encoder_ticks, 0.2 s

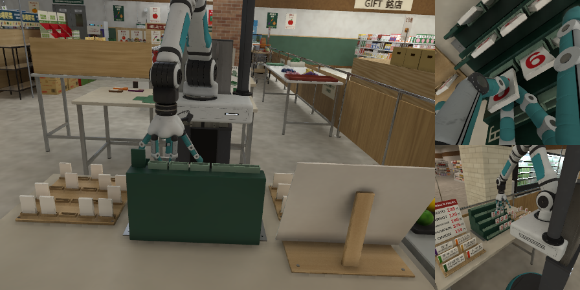R joints 8 22 115 0 43 -9, 528 -65 161, 0 0 -100, 100 1 0, 6, tips 0 -11 146, 95 -31 143, 6 9 147, -7 9 146, -89 -29 145. Torso joints 714. Base. Camera 1388 75 531, -94 1 -34, -1 100 4
2140,2299,3358,2050,2536,1948,6,0,-11,146,95,-31,143,6,9,147,-7,9,146,-89,-29,145,714,0,0,2048

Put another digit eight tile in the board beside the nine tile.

2140,2317,3360,2051,2516,1948,0,-1,-1,140,99,-32,140,0,0,142,-3,4,143,-89,-29,145,714,0,0,2048
